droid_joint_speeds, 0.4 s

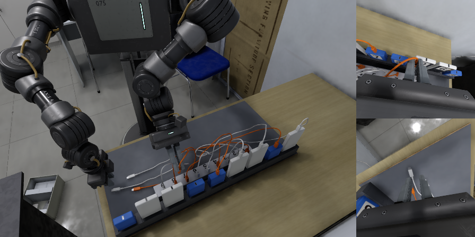R joints 87 1 -117 55 -63 20 50, 603 -74 826, -9 11 -99, -99 -14 7, 20. L joints 105 7 -130 102 -67 -36 32, 641 174 948, 70 22 -68, 39 -92 10, 7. Torso joints 746. Base. Camera 975 181 1529, -68 0 -74, 6 100 -5

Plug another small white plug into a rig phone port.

[-0.10, -0.16, -0.15, -0.20, 0.04, -0.15, 0.00, 0.82, -0.28, 0.07, 0.06, -0.26, -0.02, -0.25, -0.33, 1.00, 0.001, 0.000, 0.000, 0.000]
